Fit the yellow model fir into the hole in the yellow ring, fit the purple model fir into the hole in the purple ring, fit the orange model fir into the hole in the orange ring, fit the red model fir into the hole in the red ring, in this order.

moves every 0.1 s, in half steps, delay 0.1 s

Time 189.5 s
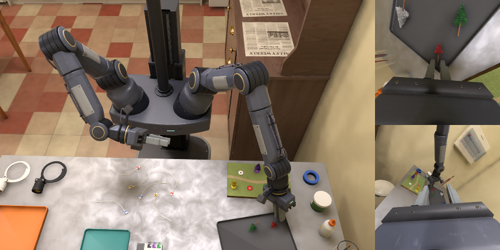C552 R478722406598512483497427432046e390660462 L577786364515591462445539573009e545676436

hold
L498498502500500500504
L500498502500500500497
hold
hold
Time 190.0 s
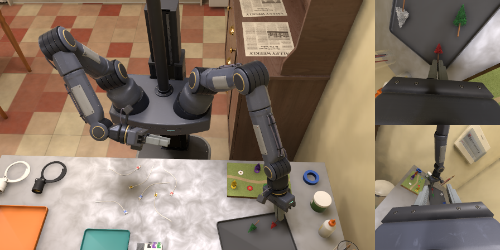C552 R478722406598512483497427432046e390660462 L577786364515591463445539573003e545676436

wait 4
L498498502500500500505
L498496502
hold
L500496502
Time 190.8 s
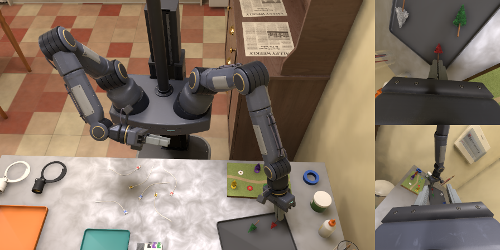C552 R478722406598512483497427432046e390660462 L577786364515592463445539574002e545676436

hold
hold
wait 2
R515504499491496502500 L497470503498500502500
R532510495482492506500 L494446507495500505500
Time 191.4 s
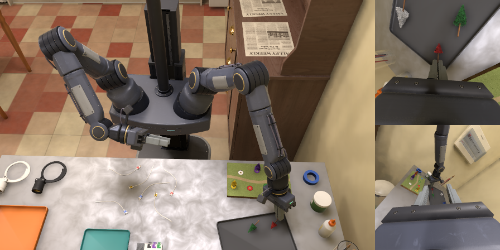C552 R478722406598512483497427432046e390660462 L577785364515592463445539573002e545676436

R547514492475488511500 L486446517490500516500
R557518490471486512500 L478460526486500526500
R562518489467484511500 L475472529483500531500
R562520489466484513500 L473478531481502533500
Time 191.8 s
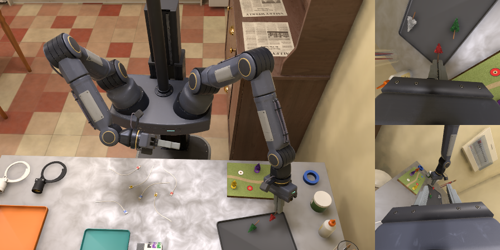C552 R489726403598516490508416447046e395662456 L574776368504590456439537570002e549670446

R558520488466486513500 L473482531480502535500
R560520488466486513500 L473482531478500534500
R558520488469486512500 L471482529481500533500
R558520488469486512500e554514477 L473480529481502533500e551518560
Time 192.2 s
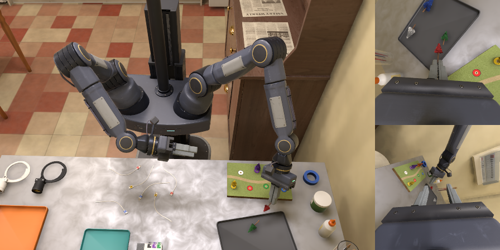C552 R502730400597524496522407470046e403666449 L569772374483581444431531566002e561670460

R558520486468486514500 L473480531481502533500
R558518488468486514500 L475482531481500533500
R558520486466486513500 L473480531481500533500
R558520486466484513500 L473478531479500532500
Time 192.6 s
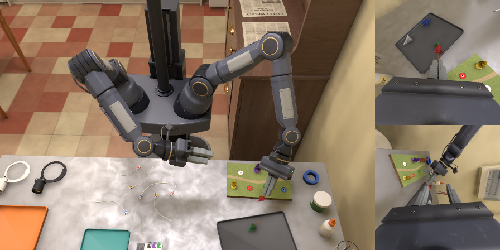C552 R515734397594533500533406495046e414669444 L564768380465567434425523562002e570673472

R558520486467484511500 L474478533479502532500
R558518486467486511500 L474478533481502533500
R558520486469486512500 L475478531481500533500
R558518486468486514500 L475478531481500533500
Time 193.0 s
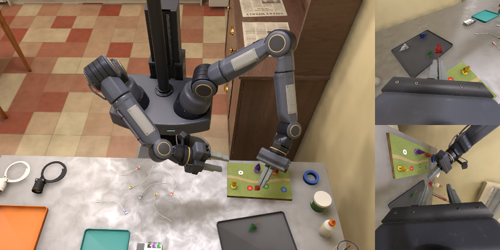C552 R528739393591542501540411522046e426674441 L558764386452547426421513560002e577678481

R556520485468486514500 L477480532481502533500e533542538
R558518486466486513500 L477478532481502533500
R556520485467486511500 L482482527484500525500
R554518485469486512500 L486486519488500518500
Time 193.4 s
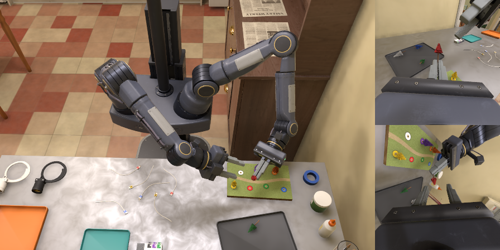C552 R540744390586551500545423546046e439679441 L554760393443524421419503559002e583685489

R546514487476488509500 L492492510494500511500
R532508493482492506500 L497496505
R515504497489496504500
hold
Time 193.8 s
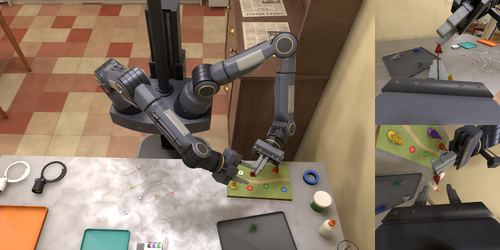C552 R549747387583556499545435561046e450686441 L553759394442517420419500559002e585689492

hold
hold
R508514512
R517530524
R518536528
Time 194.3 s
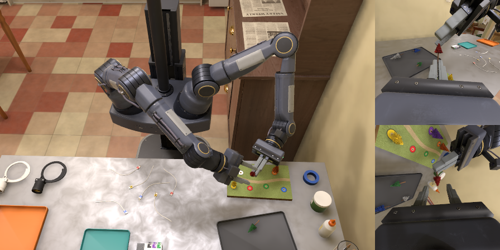C552 R551749388582557498546436562046e451686442 L553759394442517420419500559002e585689492

R513526523e515508505
R505516513
hold
hold
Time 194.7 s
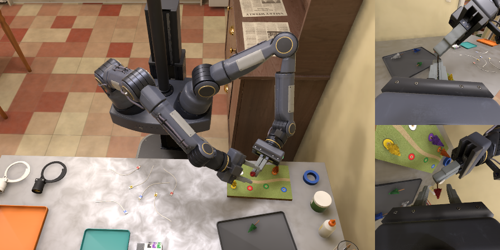C552 R553754392582557498546436562046e453688442 L553759394442517420419500559002e585689492

R498496502500500500493
hold
R499498504
hold
hold
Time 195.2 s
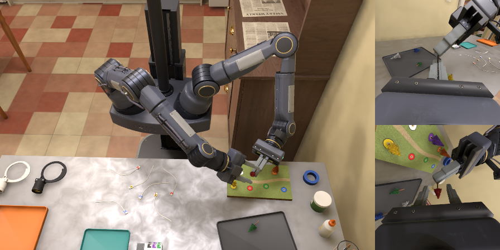C552 R553754392582557498546436562046e453688442 L553759394442517420419500559002e585689492

R498498502500500500493
hold
R498498502500500500493
hold
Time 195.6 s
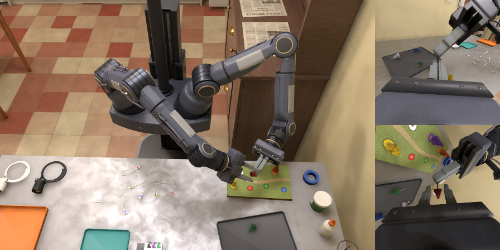C552 R553754392582557498546436561032e453688442 L553759394442517420419500559002e585689492

R498498502498500500493
hold
hold
hold
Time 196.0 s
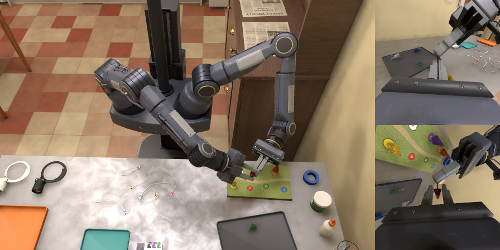C552 R553754392582557498546436562022e453688442 L553759394442517420419500559002e585689492

R500498502500500500493
R499498504500500500504
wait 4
R498498502
hold
hold
L498498502500500500540
L498498502500500500540
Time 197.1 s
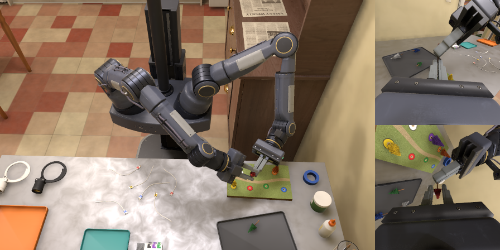C552 R553754392582557498546436562022e453688442 L553759394442517420419500559002e585689492

L498498502500500500540
L498498502500500500540
L500498502498500500540
hold
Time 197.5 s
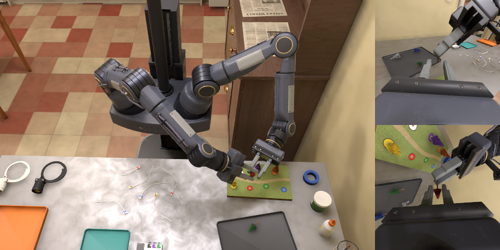C552 R553754392582557498546436562022e453688442 L553759394442517420419500559037e585689492

hold
L497498503
hold
hold
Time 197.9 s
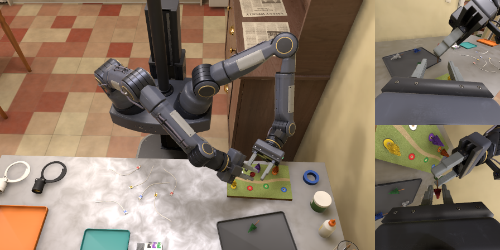C552 R553754392582557498546436562022e453688442 L553759394442517420419500559056e585689492

hold
hold
R500498502500500500490 L512494521
R499500504500498500500 L526490540
R499504506494492501500 L540486560
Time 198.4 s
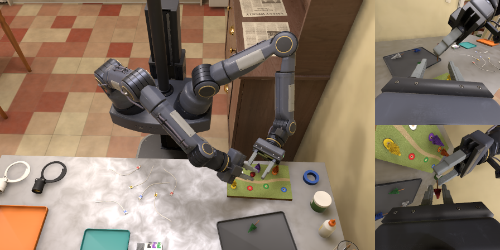C552 R553754392582557498546436562022e453688442 L555758397442517420419500559056e585688492

R499512504485486503500 L545484567
R499518504481480504500 L539488557
R501524506476476505500 L530492543
R500526508474474505500 L513496523
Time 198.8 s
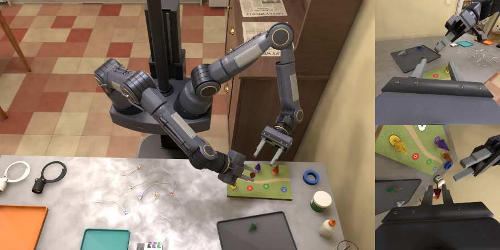C552 R554757392581559502539444573022e454690441 L564756409442517420419500559056e581683498

R501524506474474505500
R501524506474474507500 L497498503
R501524506474476507500
R500526508474474507500
